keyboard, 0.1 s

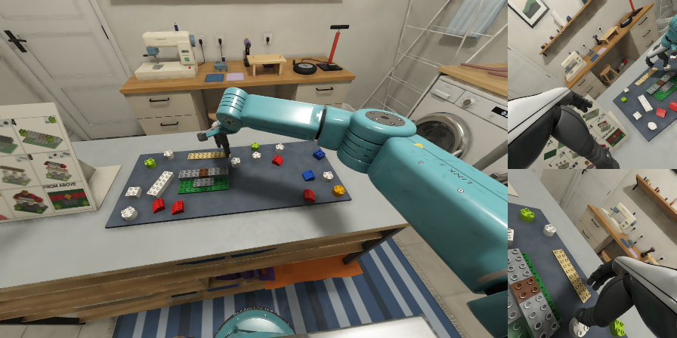R -104 382 450, 0 100 1, -43 -1 90, 46, tips 15 16 124, 24 77 126, 6 77 125. L -439 83 167, 0 100 0, 12 0 -99, 96, tips 15 12 123, 21 -106 124, 4 -106 125. Base. Head -7 47. Camera 1317, 0 73 68, 100 0 0

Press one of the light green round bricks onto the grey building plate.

R> d19 f1 w14 q3
